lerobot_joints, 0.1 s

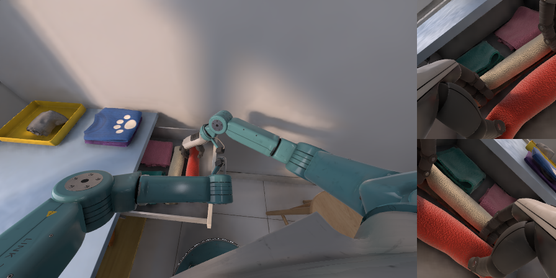R joints 48 25 -47 85 62 -61 -32, 527 -73 631, -5 5 -100, 39 92 2, 35, tips 15 22 124, 21 72 125, 4 71 125. L joints 72 -7 -108 90 42 -115 172, 391 -13 632, 15 -5 -99, -42 -91 -2, 37, tips 15 -19 124, 21 -72 125, 4 -71 125. Torso joints 165. Base. Head -20 54. Camera 202 -25 1205, 55 -20 -81, -34 -94 0
{"right_j1.pos": 48.0, "right_j2.pos": 24.6, "right_j3.pos": -47.4, "right_j4.pos": 85.3, "right_j5.pos": 62.1, "right_j6.pos": -60.8, "right_j7.pos": -32.0, "right_grip.pos": 36, "right_thumb_x.pos": 15.3, "right_thumb_y.pos": 21.7, "right_thumb_z.pos": 124.5, "right_index_x.pos": 21.1, "right_index_y.pos": 71.6, "right_index_z.pos": 125.1, "right_middle_x.pos": 4.0, "right_middle_y.pos": 71.4, "right_middle_z.pos": 125.0, "left_j1.pos": 72.0, "left_j2.pos": -7.4, "left_j3.pos": -108.3, "left_j4.pos": 89.9, "left_j5.pos": 42.1, "left_j6.pos": -115.1, "left_j7.pos": 172.4, "left_grip.pos": 39, "left_thumb_x.pos": 14.7, "left_thumb_y.pos": -19.4, "left_thumb_z.pos": 124.0, "left_index_x.pos": 21.2, "left_index_y.pos": -71.8, "left_index_z.pos": 125.3, "left_middle_x.pos": 4.3, "left_middle_y.pos": -71.2, "left_middle_z.pos": 125.2, "t1.pos": 164.6, "forward.pos": 0.0, "left.pos": 0.0, "turn_left.pos": 0.0, "pan.pos": -20.1, "tilt.pos": 54.5}

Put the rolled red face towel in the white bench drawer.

{"right_j1.pos": 48.8, "right_j2.pos": 24.8, "right_j3.pos": -47.8, "right_j4.pos": 86.3, "right_j5.pos": 61.2, "right_j6.pos": -62.6, "right_j7.pos": -30.2, "right_grip.pos": 36, "right_thumb_x.pos": 15.3, "right_thumb_y.pos": 22.4, "right_thumb_z.pos": 124.4, "right_index_x.pos": 21.1, "right_index_y.pos": 71.4, "right_index_z.pos": 125.0, "right_middle_x.pos": 4.0, "right_middle_y.pos": 71.1, "right_middle_z.pos": 124.9, "left_j1.pos": 72.3, "left_j2.pos": -6.9, "left_j3.pos": -107.3, "left_j4.pos": 90.9, "left_j5.pos": 42.6, "left_j6.pos": -115.1, "left_j7.pos": 172.2, "left_grip.pos": 37, "left_thumb_x.pos": 14.7, "left_thumb_y.pos": -21.4, "left_thumb_z.pos": 124.0, "left_index_x.pos": 21.3, "left_index_y.pos": -72.1, "left_index_z.pos": 125.0, "left_middle_x.pos": 4.4, "left_middle_y.pos": -70.9, "left_middle_z.pos": 125.1, "t1.pos": 164.6, "forward.pos": 0.0, "left.pos": 0.0, "turn_left.pos": 0.0, "pan.pos": -20.1, "tilt.pos": 54.5}
